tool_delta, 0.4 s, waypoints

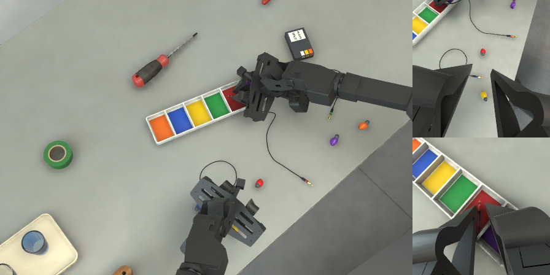R 25 1222 618, -54 82 20, 25 -7 97, 13. L 28 1137 347, 29 82 50, 75 13 -65, 30. Camera 1240, -3 92 39, 100 4 0

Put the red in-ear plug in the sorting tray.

R511501477500499500500 L500500500500500500500
